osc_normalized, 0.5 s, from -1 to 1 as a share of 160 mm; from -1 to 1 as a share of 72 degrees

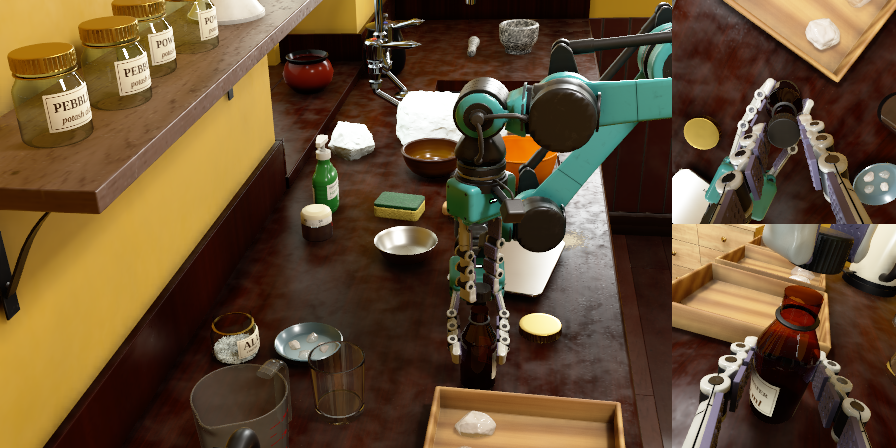R 509 151 62, -9 93 -34, 100 9 0, 49. L 509 148 171, 0 0 -100, 69 72 0, 29. Camera 449 1218 789, 21 -87 -44, -98 -21 -6

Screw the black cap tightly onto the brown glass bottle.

[0.000, -0.002, 0.001, 0.000, 0.000, 0.000, 0.30, 0.001, -0.003, -0.144, 0.000, 0.000, 0.000, 0.67]
